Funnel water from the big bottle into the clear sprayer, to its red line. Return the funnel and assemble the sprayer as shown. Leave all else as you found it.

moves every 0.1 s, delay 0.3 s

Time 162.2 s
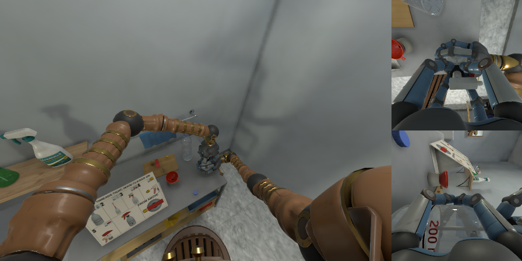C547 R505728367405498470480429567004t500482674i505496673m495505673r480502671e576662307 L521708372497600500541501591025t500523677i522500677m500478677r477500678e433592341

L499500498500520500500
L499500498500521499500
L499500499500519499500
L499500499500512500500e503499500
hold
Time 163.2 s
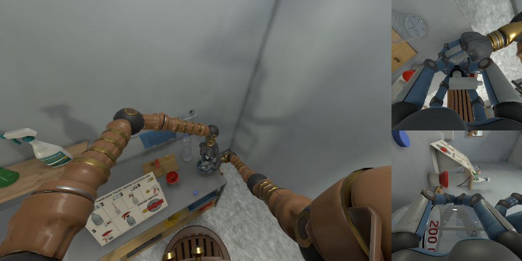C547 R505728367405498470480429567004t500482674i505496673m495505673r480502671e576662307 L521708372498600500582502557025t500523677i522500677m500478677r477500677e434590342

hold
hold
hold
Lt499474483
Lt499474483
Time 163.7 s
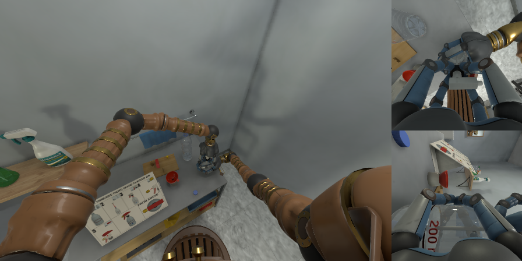C547 R505728367405498470480429567004t500482674i505496673m495505673r480502671e577662307 L521708372497600500582502557025t500523677i522501677m500478677r477500677e434590342

Lt499474483
Lt499474483
Lt499474483
Lt499474483
Lt499474483
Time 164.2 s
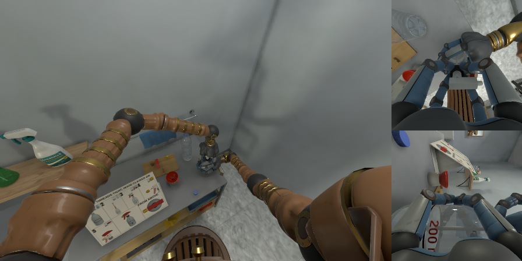C547 R505728367405498470480429567004t500482674i505496673m495505673r480502671e577662307 L521708372497600500582502557025t500523677i522501677m500478677r477500677e434590342

Lt499474483
Lt499474483
Lt499474483
Lt499474483
Lt499474483
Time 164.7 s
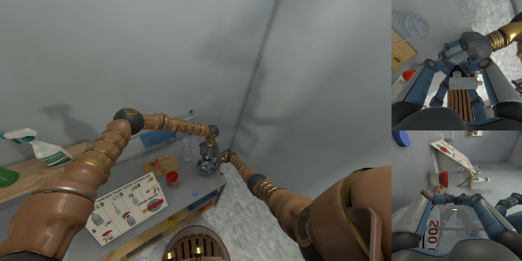C547 R505728367405498470480429567004t500482674i505496673m495505673r480502671e577662307 L521708372497600500582502557025t500523677i522501677m500478677r477500677e434590342

Lt499474483
Lt499474483
Lt499474483
Lt499474483
Lt499474483
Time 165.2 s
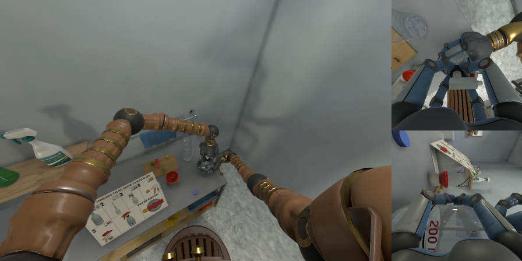C547 R505728367405498470480429567004t500482674i505496673m495505673r480502671e577662307 L521708372497600500582502557025t500523677i522501677m500478677r477500677e434590342

Lt499474483
Lt499474483
Lt499474483
Lt499474483
Lt499474483
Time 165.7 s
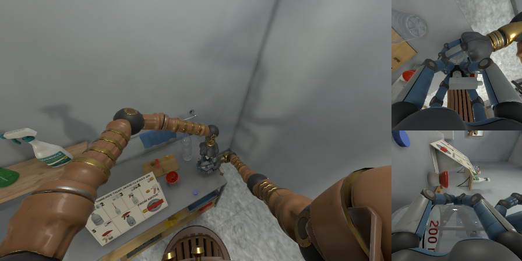C547 R505728367405498470480429567004t500482674i505496673m495505673r480502671e577662307 L521708372497600500582502557025t500523677i522501677m500478677r477500677e434590342

Lt499474483
Lt499474483
Lt499474483
Lt499474483
Lt499474483
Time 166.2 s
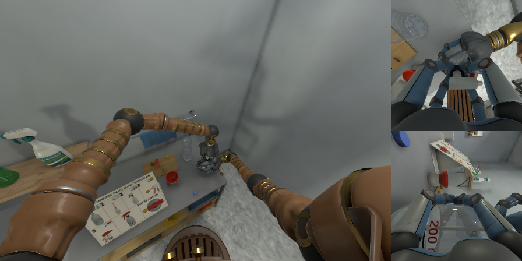C547 R505728367405498470480429567004t500482674i505496673m495505673r480502671e577662307 L521708372497600500582502557025t500523677i522501677m500478677r477500677e434590342

Lt499474483
Lt499474483
Lt499474483
Lt499474483
Lt499474483
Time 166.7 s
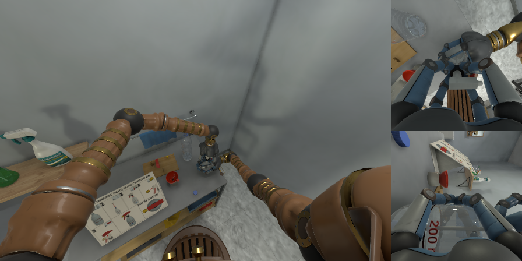C547 R505728367405498470480429567004t500482674i505496673m495505673r480502671e577662307 L521708372497600500582502557025t500523677i522501677m500478677r477500677e434590342

Lt499474483
Lt498474483
Lt498474483i464501475
Lt498474483
Lt498474483
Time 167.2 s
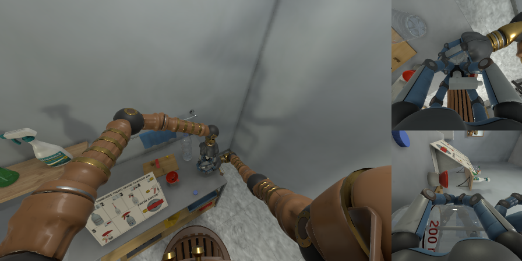C547 R505728367405498470480429567004t500482674i505496673m495505673r480502671e577662307 L521708372497600500582502557025t500523677i522501677m500478677r477500677e434590342

Lt498474483
Lt498474483
Lt498474483m501538473
Lt498474483
Lt498474483
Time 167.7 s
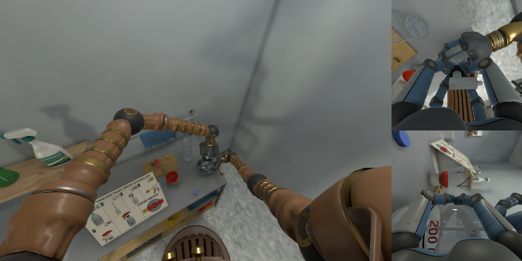C547 R505728367405498470480429567004t500482674i505496673m495505673r480502671e577662307 L521708372497600500582502557025t500523677i522501677m500478677r477500677e434590342

Lt498474483m500538473
Lt498474483
Lt498474483
Lt498474483
Lt498474483
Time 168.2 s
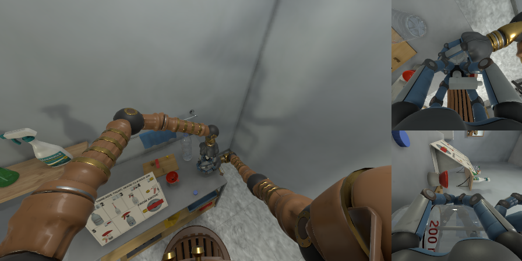C547 R505728367405498470480429567004t500482674i505496673m495505673r480502671e577662307 L521708372497600500582502557025t500523677i522501677m501478677r477500677e434590342

Lt498474483
Lt498474483
Lt498474483
Lt498474483
Lt498474483r537501474
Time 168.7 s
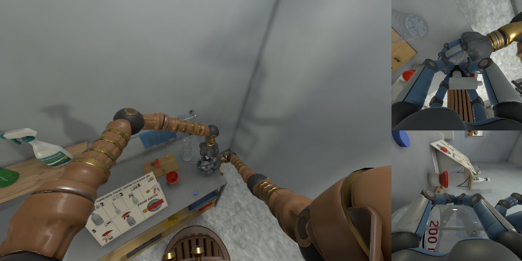C547 R505728367405498470480429567004t500482674i505496673m495505673r480502671e577662307 L521708372497600500582502557025t500523677i522501677m501478677r477500677e434590342

Lt498474483
Lt499474483
Lt499474483
Lt499474483
Lt499474483
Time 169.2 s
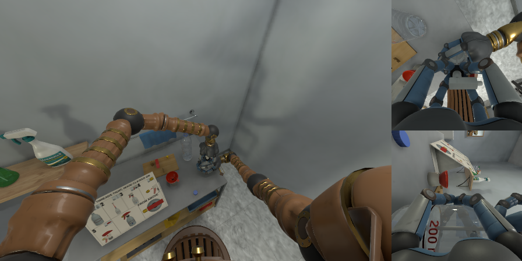C547 R505728367405498470480429567004t500482674i505496673m495505673r480502671e577662307 L521708372497600500582502557025t500523677i522501677m501478677r477500677e434590342

Lt499474483
Lt499474483
Lt499474483m499538473
Lt499474483
Lt499474483
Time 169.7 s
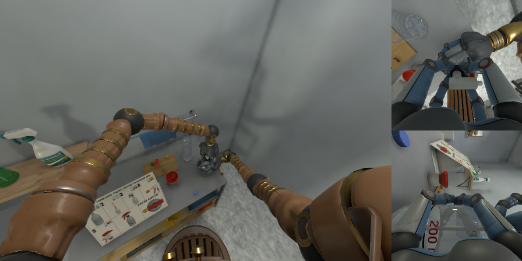C547 R505728367405498470480429567004t500482674i505496673m495505673r480502671e577662307 L521708372497600500582502557025t500523677i522501677m500478677r477500677e434590342

Lt499474483
Lt499474483
Lt499474483
Lt499474483
Lt499474483
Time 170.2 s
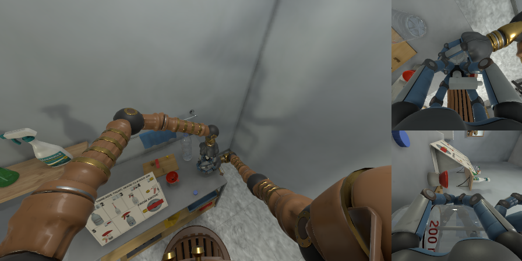C547 R505728367405498470480429567004t500482674i505496673m495505673r480502671e577662307 L521708372497600500582502557025t500523677i522501677m500478677r477500677e434590342

Lt499474483
Lt499474483i464500475
Lt499474483
Lt499474483
Lt499474483
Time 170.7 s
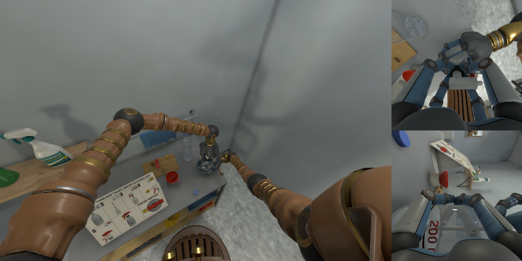C547 R505728367405498470480429567004t500482674i505496673m495505673r480502671e577662307 L521708372497600500582502557025t500523677i522501677m500478677r477500677e434590342

Lt499474483
Lt499474483
Lt499474483
Lt499474483
Lt499474483
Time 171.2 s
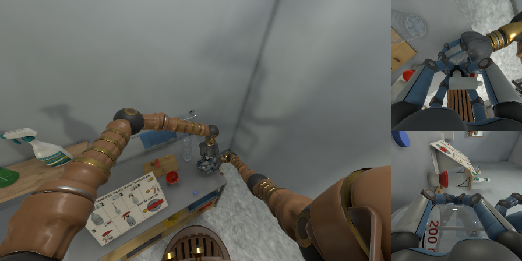C547 R505728367405498470480429567004t500482674i505496673m495505673r480502671e577662307 L521708372497600500582502557025t500523677i522501677m500478677r477500677e434590342

Lt499474483
Lt498474483
Lt498474483
Lt498474483r538501474
Lt498474483
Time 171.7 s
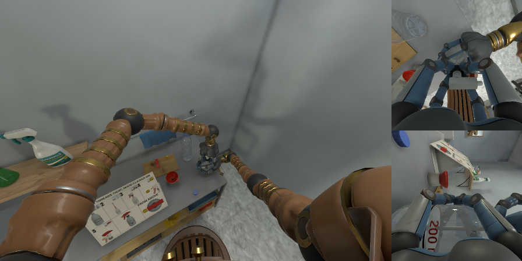C547 R505728367405498470480429567004t500482674i505496673m495505673r480502671e577662307 L521708372497600500582502557025t500523677i522501677m500478677r477500677e434590342

Lt498474483
Lt498474483
Lt499476485i467500478m499534477r535501477
Lt499489494i484500492m500517491r517501491
Lt500501500i499500500m500501500r501500500
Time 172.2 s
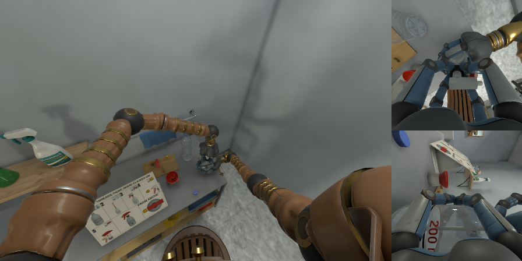C547 R505728367405498470480429567004t500482674i505496673m495505673r480502671e577662307 L521708372497600500582502557025t500523677i522501677m500478677r477500677e434590342

Li501500500m500499500r499500500
Lt500501500i501500500m500499500r499500500
Lt500501499i501500499m500498499r499500499
Lt500503499i503500499m500497499r497500499
Lt500509500i510499500m500490500r491500500
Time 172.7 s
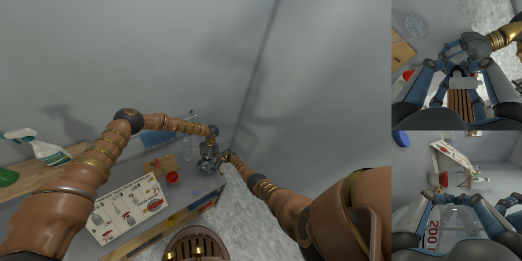C547 R505728367405498470480429567004t500482674i505496673m495505673r480502671e576662308 L521707372498600500582502557030t500525677i524501678m500476678r475500678e434590342

Lt500509502i512499501m500490501r490500501
Lt500505502i508499502m500493502r493500502
Li502500501
L499497499
L499495499i499500500
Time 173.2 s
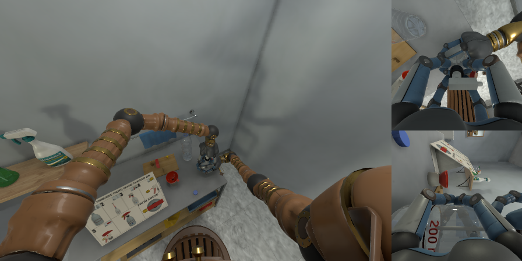C547 R505728367405499470480429567004t500482674i505496673m495506673r480502671e577662307 L521708372498600500582502557048t500534678i534500678m500467678r466500678e434590342

L499489498
L499482498
L500475498501500499500
L500471499e497483503
L500473498500491500500
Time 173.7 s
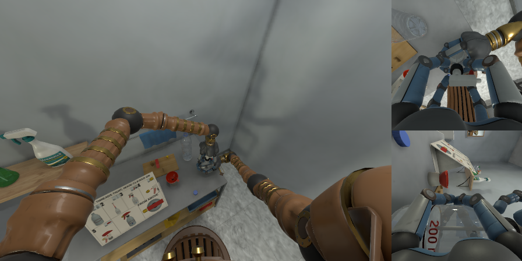C547 R505728367405499470480429567004t500482674i505496673m495506673r480502671e577662307 L521705372498600500582502557049t500534679i535500679m500465679r465500679e433589342

L500477498500478500500
L499486498500467500500e498497500
L499494500501458500500
L499498499501454499500e501503500
L499499498501453499500
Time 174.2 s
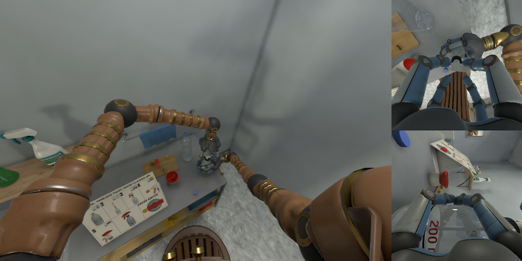C547 R505728367405499470480429567004t500482674i505496673m495506673r480502671e577662307 L521691372499600501567500574049t500534679i535500679m500465679r465500679e430581343

L499499498500453500500e500506499
L499500498500453500500
L500499499501453499500e496517497
L499499499501453499500
L498499498501453500500
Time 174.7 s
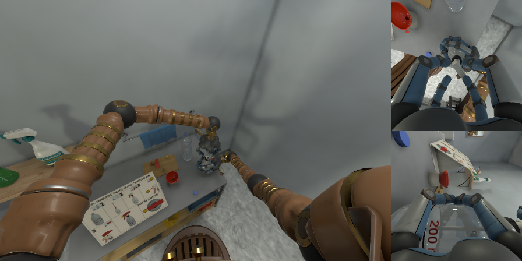C547 R505728367405499470480429567004t500482674i505496673m495506673r480502671e577662307 L521691372499600501484499599049t500534679i535500679m500465679r465500679e429582343

L499500498501453500500
L500500499501453499500
L499500499500453499500e499510498
L499499499500454500500
L499499498501454500500e500508498
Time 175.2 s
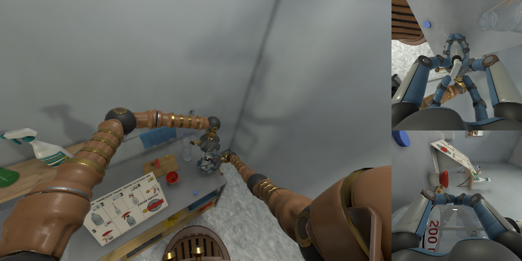C547 R505728367405499470480429567004t500482674i505496673m495506673r480502671e577662307 L521691372499600501412498548049t500534679i535500679m500465679r465500679e427589341

L499499498501454500500
L499498499501460499500e499508498
L500501499501470499500
L499508498500483500500
L499516498
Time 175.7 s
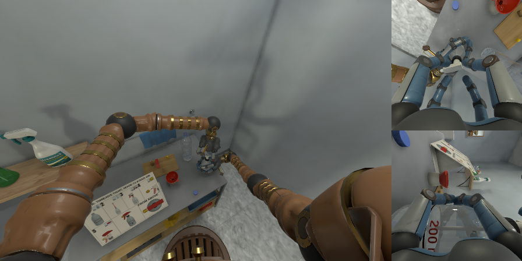C547 R505728367405499470480429567004t500482674i505496673m495506673r480502671e577662307 L521691372498600501408499462049t500534679i535500679m500465679r465500679e426594340

L499523499e505512497
L499526499t500497500i497500500m500503500r504500500e506513497
L498524499t500492500i491500500m500509500r509500500e506512497
L498519499t500488500i488500500m500513500r513500500
L499513498t500488500i487500500m500513500r513500500
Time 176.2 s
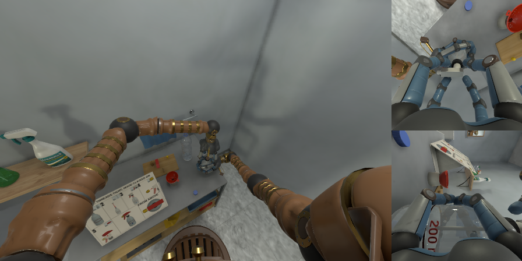C547 R505728367405499470480429567004t500482674i505496673m495506673r480502671e577662307 L521699372498600500418499443049t500534679i535500679m500465679r465500679e427599339

L499508498t500491500i490500499m500509499r510500499
Lt500494495i489500493m500511493r512500493
Lt500483488i474500482m499527482r526500482
Lt500474481i462500471m499539470r539500470
hold
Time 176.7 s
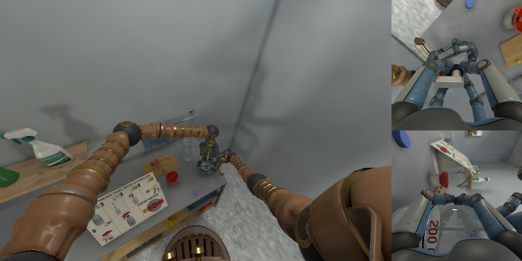C547 R505728367405498470480429568004t500482674i505496673m495505673r480501671e576662308 L521707372498600501418499443028t500523680i524500681m501476681r476500681e429604337

hold
Lm499537473r537500473
hold
hold
L499501499500509500500
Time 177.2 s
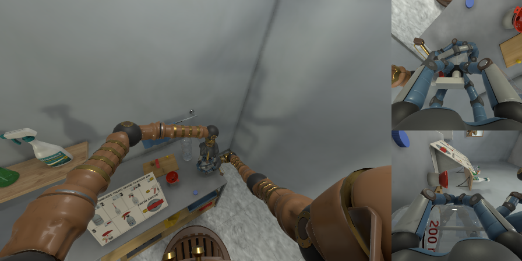C547 R505728367405498470480429567004t500482674i505496673m495505673r480501671e576662308 L521707372498600501418499443025t500522677i522500678m500477678r477500678e429604337

L499501499500517500500
L499501499500520500500
L499501499500521500500e503494502
L499500499500521500500
L499500499500521500500
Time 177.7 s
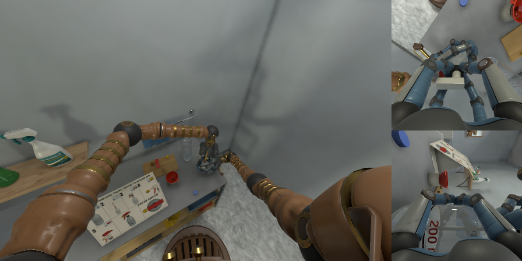C547 R505728367405498470480429567004t500482674i505496673m495505673r480501671e576662308 L521708372498600501410499457025t500522677i522499677m500477678r477500678e429604338

L499501498500521500500
L499501498500520500500
L499501499500520500500i464501474m500538473
L499501499500521500500e503496501
L499501499500521500500
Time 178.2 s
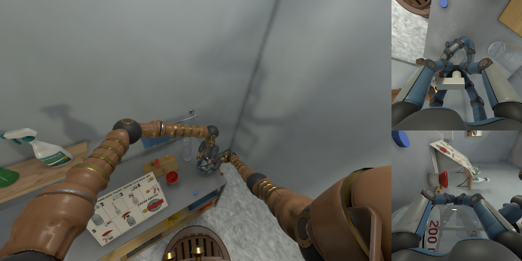C547 R505728367405498470480429567004t500482674i505496673m495505673r480501671e576662308 L521708372498600501400498495025t500522677i522499677m500477678r477500678e429601338

L499501499500521500500
L498501499500520500500
L498501499500520500500e502497501
L499501499500521500500
L499501499500521500500
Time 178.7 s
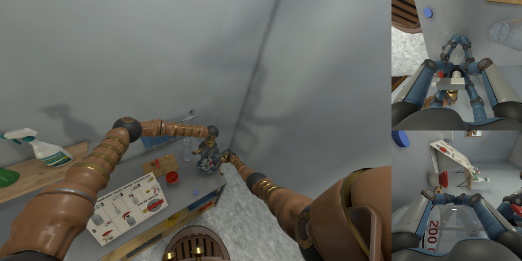C547 R505728367405497470480429568004t500482674i505496673m495505673r480501671e576662308 L521708372498600501406498534025t500522677i522499677m500477678r477500678e430599339

L499501499500521500500i464502475m501538473
L498501499500520500500e503497501
L498501499500520500500
L499501499500521500500
L499501499500521500500
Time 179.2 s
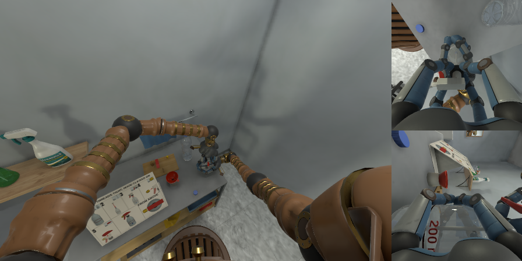C547 R505728367405498470480429567004t500482674i505496673m495505673r480501671e576662308 L521708372499600501426499567025t500522677i522500677m500477678r477500678e430598340

L499501499500521500500
L499501500501521500500e503497501
L499501500501521500500i466504476m504537473r539496472
L499501499500521500500
L499500499500520500500i467507477m508537473r539494472
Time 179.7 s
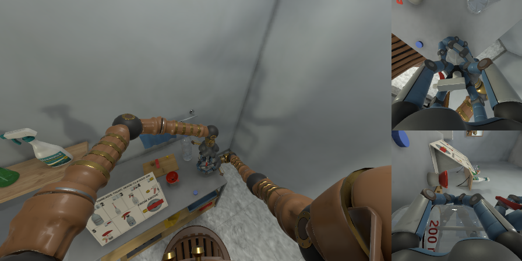C547 R505728367405498470481429568004t500482674i505496673m495505673r480501671e576662308 L521708372499600500457499590025t500522677i521498677m497477678r476503678e431596340

L499500499500516500500i468509478r539493472
L499500499500511500500t499475484m511537473r540491471
L499500499500509500500e505498501
L499500499500508500500t499475484i469511479m512537474r540490471
L499500499500509500500
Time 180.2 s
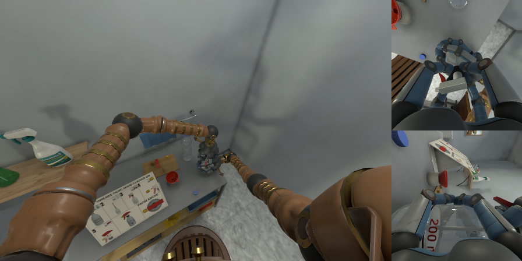C547 R505728367404497471481429568004t500482674i505496673m495505673r480501671e576662307 L521708372499600501488499599025t500522677i520496676m493477677r475505678e431594340

L499500499500509500500t499475483i469512478m513537473r541489470
L499500499501509500500t499475483i469513478m514537473r541488470
L499500499501509500500t499475483m515537473r541487470
L499500499500509500500t498475484i470514479
L499500499500510500500t498475484i470515479r541486470
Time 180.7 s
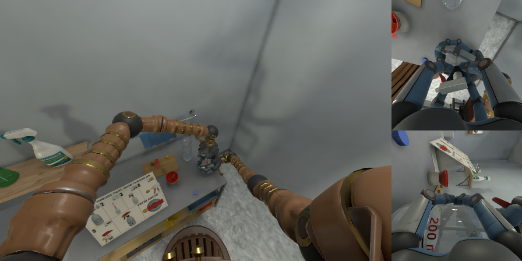C547 R505728368404498471481429568004t500482674i505496673m495505673r480501671e577663306 L521708372499600501500499600025t500522677i519496676m494477677r475505678e432593341

R499498498500500499500 L499499499500499500500t498475484m515537474
Lt498475484
Lt498474483r541488469
Lt498474484i468512478r540489470
Lt498474484
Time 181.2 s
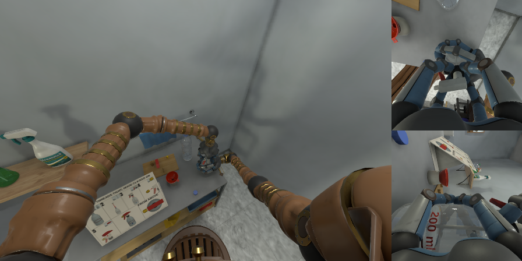C547 R505728368404499473482429568004t500482674i505496673m495505673r481501671e577663305 L521708372499600500504500600025t500522677i521499677m498477677r476501678e432594341

Lt498474484
Lt498474483
Lt498474483
Lt498474483
Lt498474483
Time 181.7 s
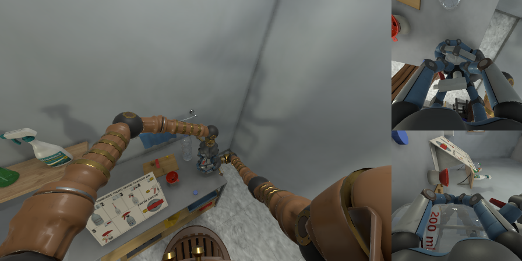C547 R505728368404499473482429568004t500482674i505496673m495505673r481501671e578664304 L521708372498600500504500600025t500523677i521500677m499478677r476501678e432594341

Lt498474483i468513478m512537474
Lt498474483
Lt498474483
Lt497474483
Lt497474483
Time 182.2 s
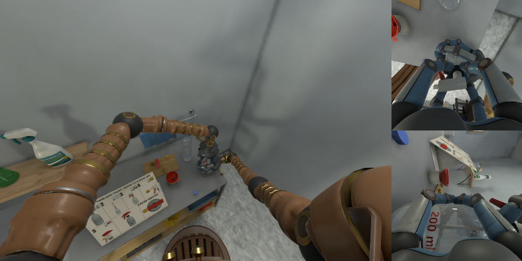C547 R505728368404499473482429568004t500482674i505496673m495505673r481501671e578664304 L521708372498600500504500600025t500523677i521500677m499478677r476501678e432594341

Lt497474483
Lt497474483
Lt497474483
Lt497474483
Lt497474483r540488469
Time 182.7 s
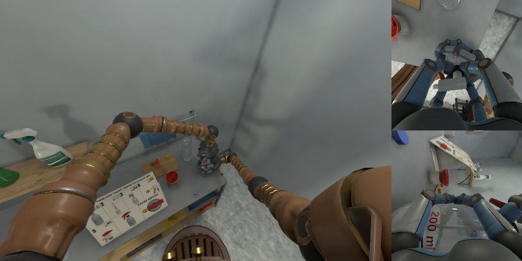C547 R505728368404499473482429568004t500482674i505496673m495505673r481501671e578664304 L521708372498600500504500600026t500523677i522500677m499478677r476501678e432594341

Lt497474483
Lt497474483
Lt497474483
Lt497474483
Lt497474483
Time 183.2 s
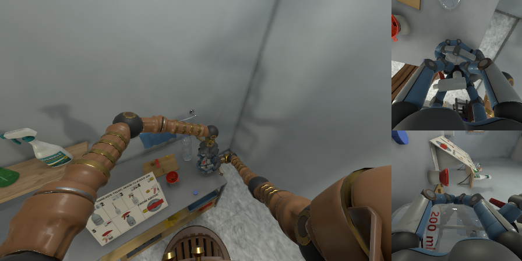C547 R505728368404499473482429568004t500482674i505496673m495505673r481501671e578664304 L521708372498600500503500600026t500523677i522500677m499478677r477501678e432594341

Lt497474483
Lt497474483
Lt497474483m512536474r540489470
Lt497474483
Lt497474483
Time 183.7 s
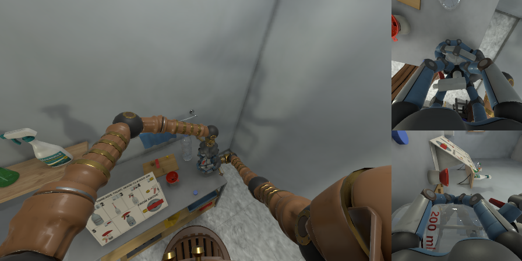C547 R505728368404499473482429568004t500482674i505496673m495505673r481501671e578664304 L521708372498600500503500600026t500523677i522500677m500478677r477501678e432594341

Lt497474483i467513478
Lt497474483
Lt497474483
Lt497474483m511536474
Lt497474482
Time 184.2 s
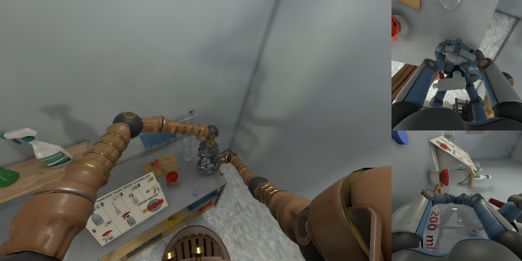C547 R505728368404499473482429568004t500482674i505496673m495505673r481501671e578664304 L521708372498600500503500600026t500523677i522500677m500477677r477500678e432594341

Lt497474482
Lt497474482m510536474r539490470
Lt497474483
Lt497474483
Lt497474483
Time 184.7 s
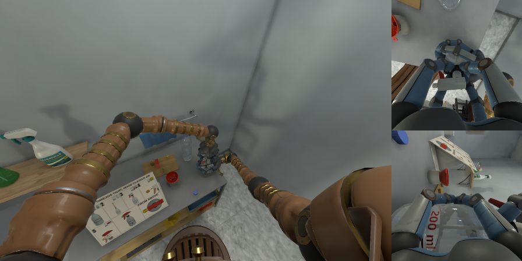C547 R505728368404499473482429568004t500482674i505496673m495505673r481501671e578664304 L521708372498600500503500600025t500522677i522501677m501477677r477500678e432594341

Lt497474483i467512478
Lt497474483
Lt497474483
Lt497474483
Lt497474483
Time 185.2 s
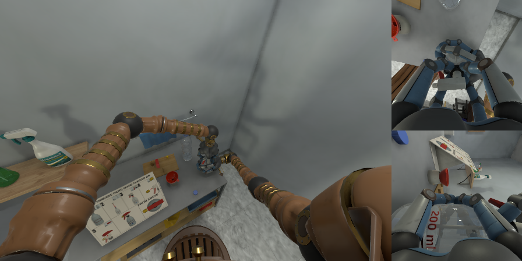C547 R505728368404499473482429568004t500482674i505496673m495505673r481501671e578664304 L521708372498600500503500600025t500522677i522501677m501477677r477500678e432594341

Lt497474483
Lt497474483
Lt497474483
Lt497474483r539491470
Lt497474483
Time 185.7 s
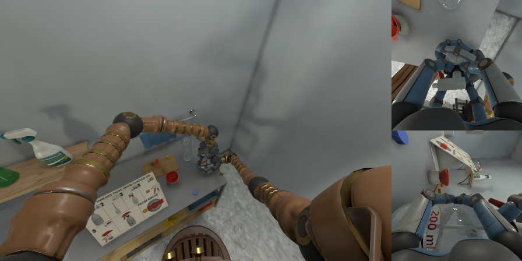C547 R505728368404499473482429568004t500482674i505496673m495505673r481501671e578664304 L521708372498600500503500600025t500522677i522501677m501477677r477500678e432594341

Lt497474483i467511478
Lt497474483
Lt497474483
Lt497474483
Lt497474483
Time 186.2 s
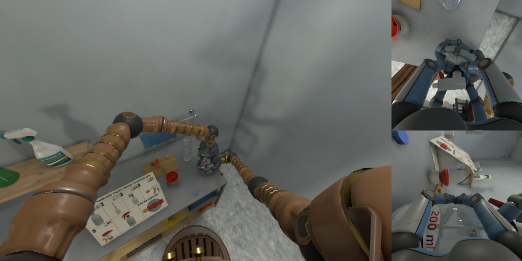C547 R505728368404499473482429568004t500482674i505496673m495505673r481501671e578664304 L521708372498600500503500600026t500522677i522501677m501477677r477500678e432594341

Lt497474483
Lt497474483
Lt497474483
Lt497474482
Lt497474482
